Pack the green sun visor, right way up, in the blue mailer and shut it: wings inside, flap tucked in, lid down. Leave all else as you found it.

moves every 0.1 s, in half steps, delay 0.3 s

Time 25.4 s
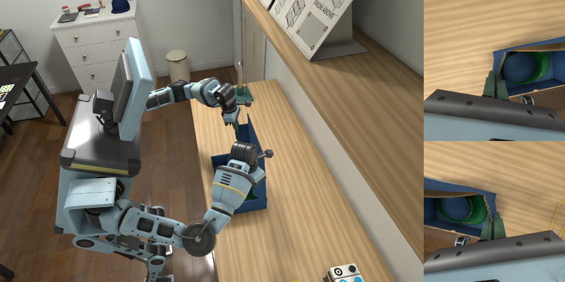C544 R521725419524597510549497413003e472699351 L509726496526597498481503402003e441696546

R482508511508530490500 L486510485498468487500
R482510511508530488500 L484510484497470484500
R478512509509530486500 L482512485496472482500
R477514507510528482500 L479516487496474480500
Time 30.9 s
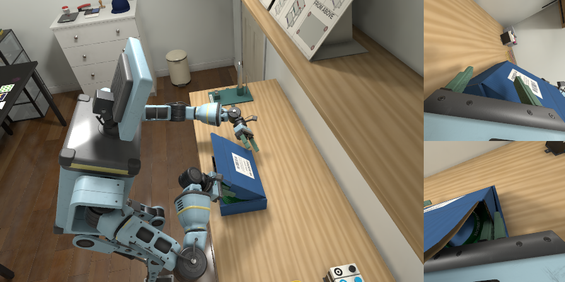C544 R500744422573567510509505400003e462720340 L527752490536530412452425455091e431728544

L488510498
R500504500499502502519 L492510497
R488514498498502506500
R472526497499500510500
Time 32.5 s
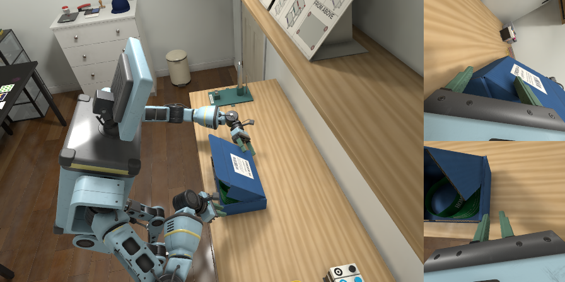C544 R487752402555579529545502411029e443705309 L522756488534529411451424456091e427731545

R489398526454452493500
R489396526454452493500e566436560
R489396532454452493500e565424570
R489398540454454491500
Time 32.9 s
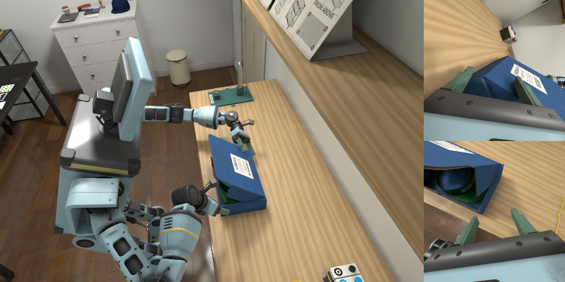C544 R485729404546585525578475442076e451694314 L522756488534529411451424456091e427731545

R489408566460460487500
R487422595468468483500e554408621 Le500500500
R486446618479478482500e537394630
R488468629490488480500e523412634
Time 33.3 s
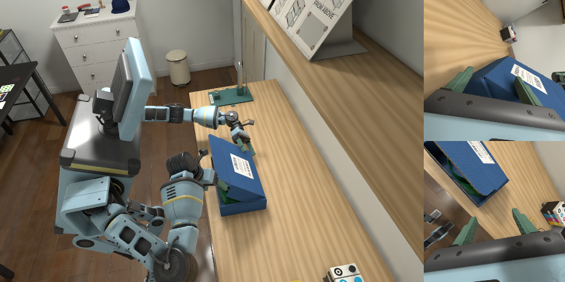C544 R483710411546588513588457479076e465678333 L522756488534529411451424456091e428731545

R490484632497492478500e516444636
R494492631499494477500
R500502626498492474500
R505512618496490473500
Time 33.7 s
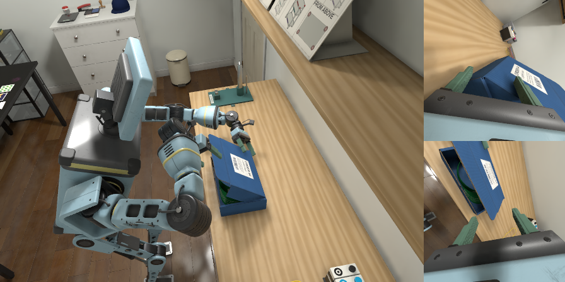C544 R480699440558581508581441499076e471659362 L522756488534529411451424456091e428731545

R508514596496492475500
R507514574496494480500
R505508542498496487500
R504504514
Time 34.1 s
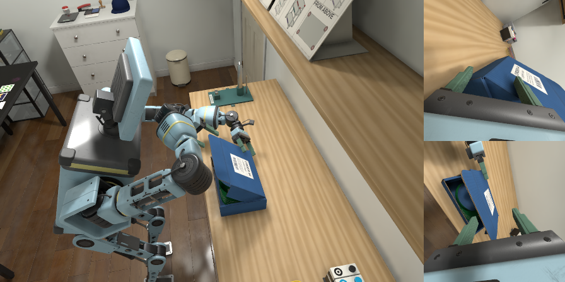C544 R480700463571570509570429506076e470656389 L522756488534529411451424456091e428731545

hold
hold
R504514499502496501500
R508524496502494501500
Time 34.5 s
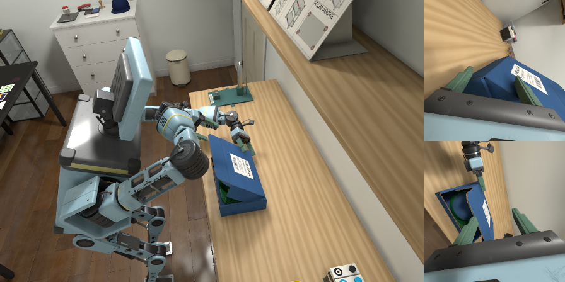C544 R481701471576564509564423508076e468657394 L522756488534530411451424456091e427731545

R514524496
R515518501
R511512504
R514514503
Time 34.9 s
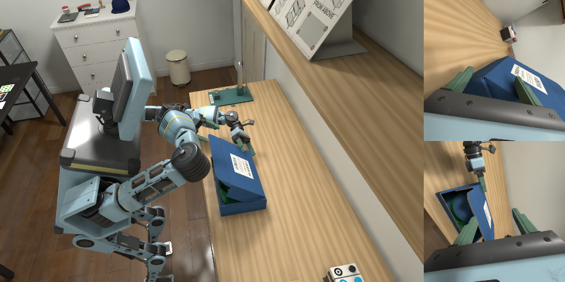C544 R483705470576564512564424510076e470659392 L522756488534530411451424456091e427731545

R514518503
R512522502501500498500
R506532502
R498542499
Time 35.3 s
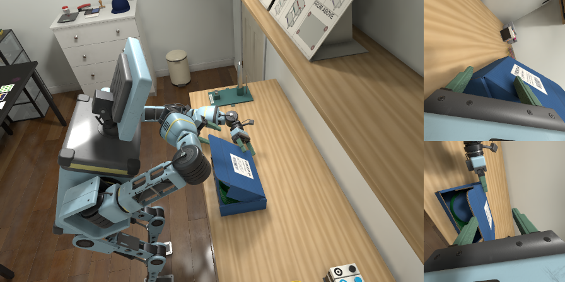C544 R483706470575565512565424510076e470660392 L522756488535530411452425456090e427731545

R496550501
R497556501
R505560504503500499500
R513562504501500503500
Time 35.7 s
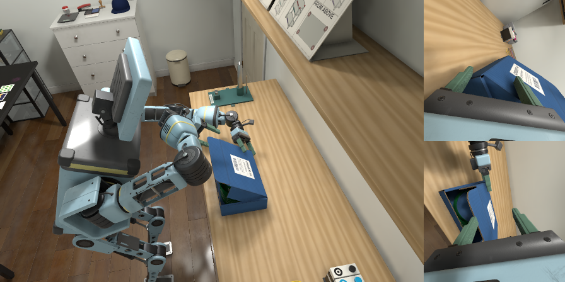C544 R481712470574566512565425510076e471663394 L523756488535530411451425455091e428731545

R521560507502500507500e506526500
R523552506502500507500e507522498
R521542505502500507500e506524496
R520532504501500504500e506524496
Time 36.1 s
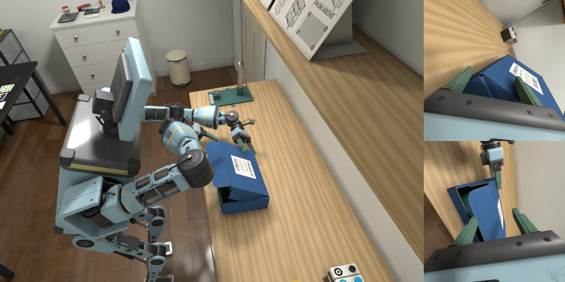C544 R480724469571569511568428511077e472669395 L523756488536530411450426455092e428731545

R516518503
hold
hold
hold
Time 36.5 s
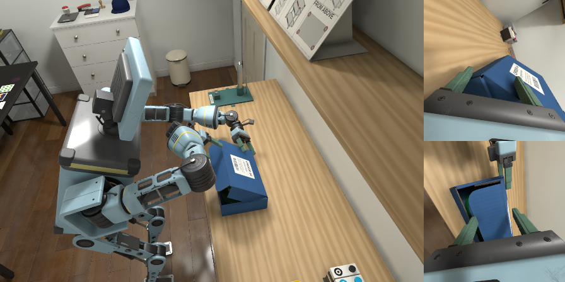C544 R483732470567574511573432512076e473673394 L522756488535530411451425456091e427730545

R510520501
R516540501501500496500
R522550503500500500500
R527550503500500506500
